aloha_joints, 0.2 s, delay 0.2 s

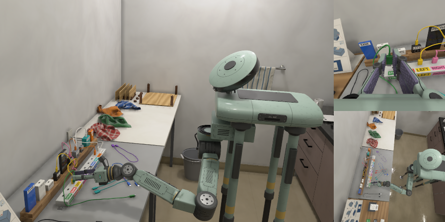R joints -94 72 83 117 -33 -33 149, 817 270 961, 98 5 -18, 1 -98 -20, 16. Torso joints 618. Base. Camera 281 1556 1734, 10 -94 -31, -99 -12 4
[-1.648, 1.252, 1.453, 2.041, -0.573, -0.581, 2.596, 0.13, 0.618, 0.000, 0.000, 0.000]

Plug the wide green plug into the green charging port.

[-1.650, 1.271, 1.466, 2.042, -0.559, -0.572, 2.567, 0.00, 0.618, 0.000, 0.000, 0.000]
